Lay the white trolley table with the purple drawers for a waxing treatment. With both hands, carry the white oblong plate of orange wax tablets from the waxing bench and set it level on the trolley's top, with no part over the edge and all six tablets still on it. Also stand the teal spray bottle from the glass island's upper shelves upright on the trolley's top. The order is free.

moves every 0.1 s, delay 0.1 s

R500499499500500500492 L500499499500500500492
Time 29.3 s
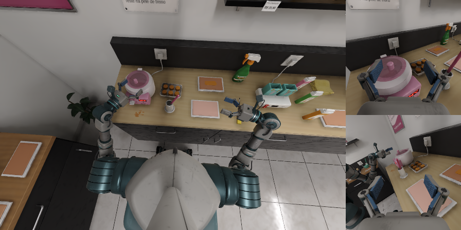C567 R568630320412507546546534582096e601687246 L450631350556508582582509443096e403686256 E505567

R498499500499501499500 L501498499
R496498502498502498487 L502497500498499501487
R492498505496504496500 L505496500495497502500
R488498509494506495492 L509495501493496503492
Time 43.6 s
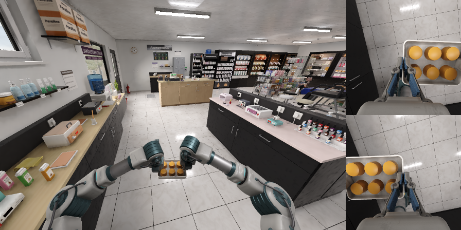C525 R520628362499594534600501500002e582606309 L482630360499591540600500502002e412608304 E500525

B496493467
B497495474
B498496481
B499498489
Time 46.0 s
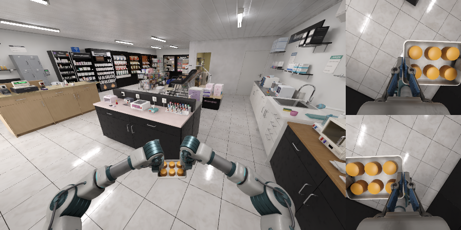C525 R520628362499594534600501500002e582606309 L482630360499591540600500502002e412608301 E500525

B510484425
B510485429
B509487433
B508488439
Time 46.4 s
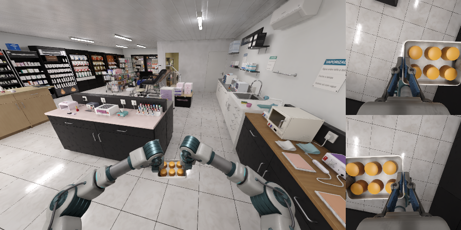C525 R520628362499594534600501500002e582606308 L482630360499591540600500502002e412608302 E500525

B508489445
B507490451
B506492458
B505493465
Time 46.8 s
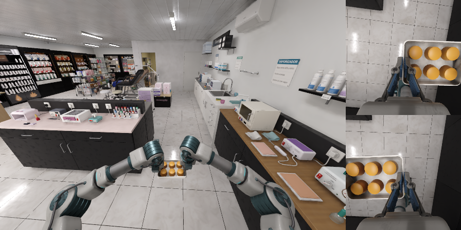C525 R520629362499594534600501500002e583606308 L482630360499591540600500502002e413608303 E500525

B504494473
B503496482
B502498489
hold
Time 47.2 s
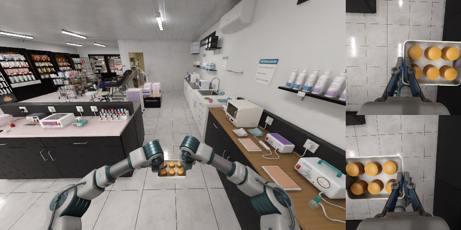C525 R520629362499594534600501500002e583606307 L482630360499591540600500502002e414608304 E500525

hold
hold
B502500500
B506500500
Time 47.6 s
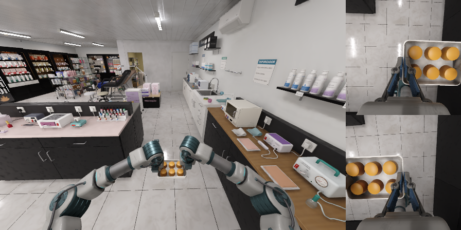C525 R520628362499594534600501500002e585606307 L482630360499591541600500502002e415608305 E500525

B510500500
B515500500
B520500500
B524500501
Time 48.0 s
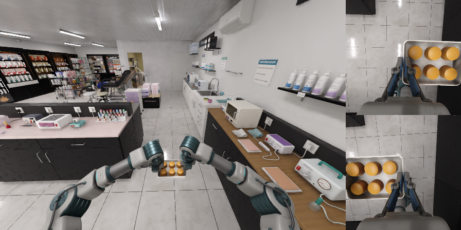C525 R520628362499594534600501500002e585606307 L482630361499591541600500502002e415608304 E500525

B529500501
B533501501
B537501501
B542501500
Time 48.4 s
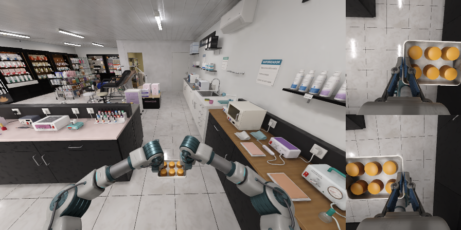C525 R520628362499594534600501500002e585606306 L482630361499591541600500502002e415608303 E500525

B546500500
B549500501
B553500501
B556501501
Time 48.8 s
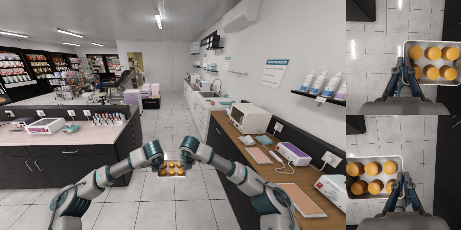C525 R520628362499594534600501500002e585606305 L482630361499591541600500502002e416608303 E500525

R501500500 B559501501
B562501501
B564501502
B567501502
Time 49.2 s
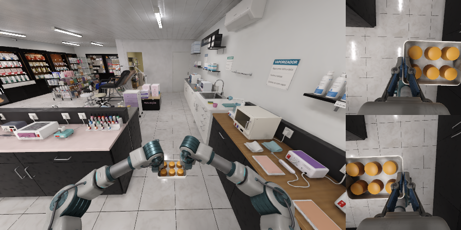C525 R520628362499594534600501500002e585606307 L482630361499591541600500502002e415608305 E500525

B569501501
B570501501
B572500501
B572500501
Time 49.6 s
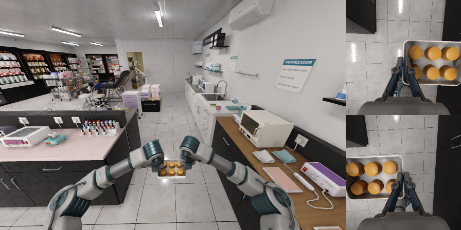C525 R520629362499594534600501500002e585606303 L482630360499591540600500502002e416608301 E500525

B575501502
B575501502
B575501501
B575501501
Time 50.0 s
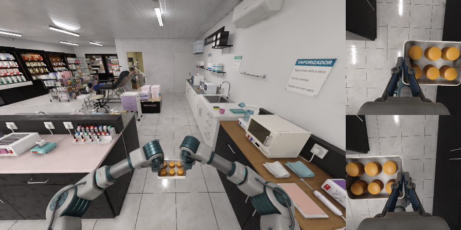C525 R520628362499594534600501500002e585606303 L482630361499591541600500502002e415608301 E500525

B573501501
B575501501
B572501502
B570501502
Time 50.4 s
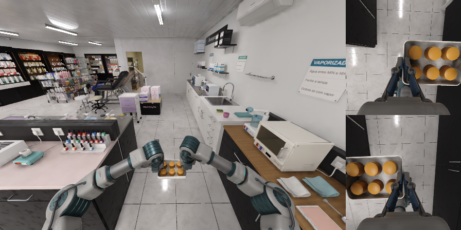C525 R520629362499594534600501500002e585606307 L482630360499591540600500502002e415608304 E500525

B569501501
B568501501
B567501501
B563500501
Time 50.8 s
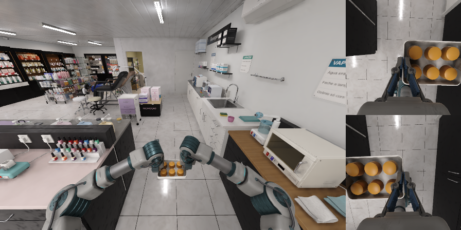C525 R520628362499594534600501500002e585606304 L482630360499591541600500502002e416608301 E500525

B560500501
B558501501
B554501501
B551501501
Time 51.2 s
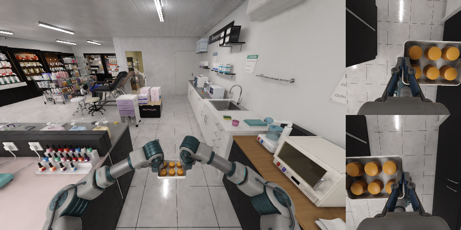C525 R520629362499594534600501500002e585606304 L482630360499591540600500502002e415608302 E500525

B548501501
B543500501
B540500501
B535500501
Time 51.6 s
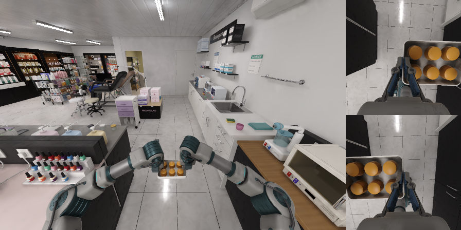C525 R520629362499594533600501500002e585606306 L482630360499592540600500502002e416608304 E500525

B532500500
B526500500
B523501501
B518501501
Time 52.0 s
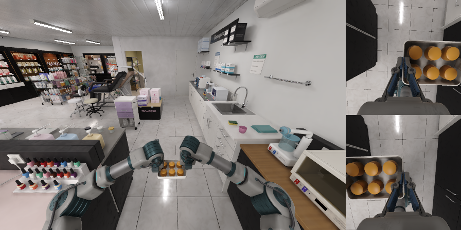C525 R520629362499594534600501500002e585606305 L482630360499592540600500502002e415608303 E500525

B513500500
B508500500
B504500500
B503500500
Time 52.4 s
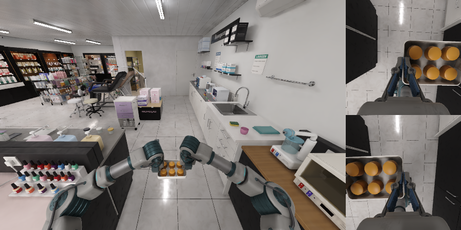C525 R520629362499594534600501500002e585606306 L482630360499592540600500502002e415608304 E500525

B505500500
B509500500
B514500501
B520500501
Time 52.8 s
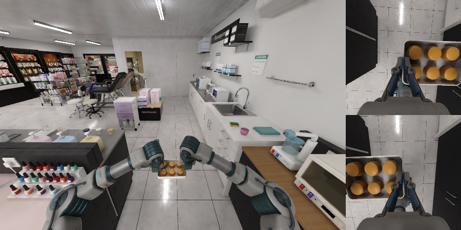C525 R520628362499594534600501500002e585606307 L482630361499591541600500502002e415608305 E500525

B524500501
B528500501
B533501501
B536501501
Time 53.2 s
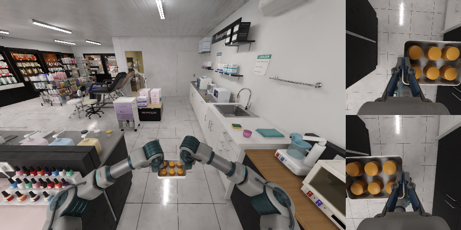C525 R520628362499594534600501500002e585606306 L482630361499591541600500502002e415608304 E500525

B540501501
B545500502
B548500502
B551500502
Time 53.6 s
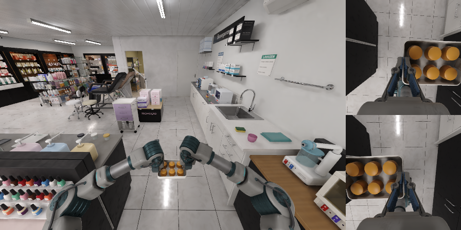C525 R520628362499594534600501500002e585606305 L482630361499591541600500502002e416608303 E500525

B555501502
B558501502
B560501502
B563501503
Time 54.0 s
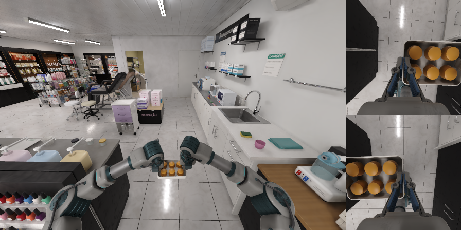C525 R520629362499594534600501500002e585606304 L482630361499591540600500502002e415608302 E500525

B566501503
B568501502
B570501502
B570501503
